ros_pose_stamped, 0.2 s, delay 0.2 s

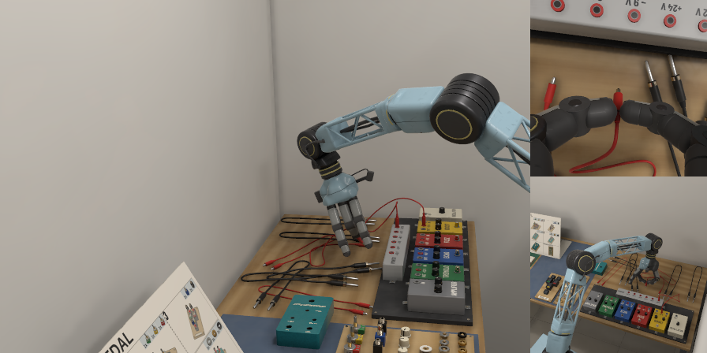R 738 -141 70, -39 -2 -92, -21 97 6, 2, tips 0 -14 159, 30 94 176, 0 11 161, -30 95 177. Base. Camera 241 1500 722, 41 -87 -27, -91 -41 -5
pose: {position: {x: 0.7384, y: -0.1414, z: 0.0705}, orientation: {x: 0.112, y: -0.974, z: -0.010, w: 0.197}}
gripper: {position: 0.0021}
thumb: {thumb_x: 0.0000, thumb_y: -0.0140, thumb_z: 0.1590}
index: {index_x: 0.0303, index_y: 0.0941, index_z: 0.1765}
middle: {middle_x: 0.0000, middle_y: 0.0114, middle_z: 0.1609}
ring: {ring_x: -0.0303, ring_y: 0.0945, ring_z: 0.1766}
base: {forward: 0.0000, left: 0.0000, turn_left: 0.000}

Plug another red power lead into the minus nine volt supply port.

pose: {position: {x: 0.7450, y: -0.1394, z: 0.0344}, orientation: {x: 0.106, y: -0.969, z: -0.021, w: 0.222}}
gripper: {position: 0.0000}
thumb: {thumb_x: 0.0000, thumb_y: -0.0082, thumb_z: 0.1553}
index: {index_x: 0.0303, index_y: 0.0945, index_z: 0.1760}
middle: {middle_x: 0.0000, middle_y: 0.0032, middle_z: 0.1567}
ring: {ring_x: -0.0303, ring_y: 0.0948, ring_z: 0.1763}
base: {forward: 0.0001, left: 0.0000, turn_left: 0.000}
